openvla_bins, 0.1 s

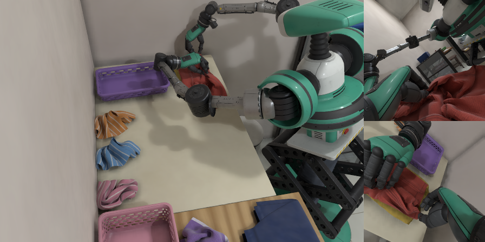R 71 -336 1696, 18 69 70, -96 26 -1, 13, tips 15 33 124, 21 61 125, 4 60 125, -13 60 121, -28 62 110. L 106 -223 1591, 62 43 66, -74 60 30, 0, tips 11 -39 125, 17 -50 125, 4 -52 128, -13 -47 122, -28 -49 110. Base. Camera 1772, 0 -72 -69

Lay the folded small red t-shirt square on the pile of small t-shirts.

129 124 124 127 125 131 52 128 128 128 128 128 128 128 128 128 128 128 128 128 128 128 127 128 128 126 124 132 1 127 135 131 128 124 130 128 125 129 128 126 128 128 126 128 128 128 128
